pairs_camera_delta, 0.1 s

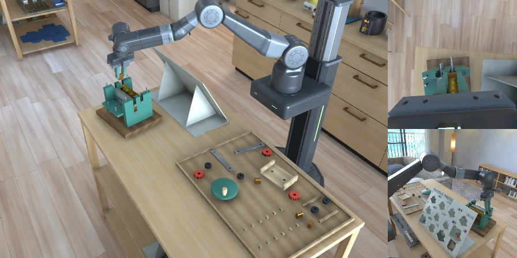R -334 -248 1715, -17 64 75, 75 -41 52, 21. Base. Camera 1073, 0 -78 -63

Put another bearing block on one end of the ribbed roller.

position x=+0 y=+1 z=+0 grip=-12 | base forward=+0 left=+0 turn_left=+0.0
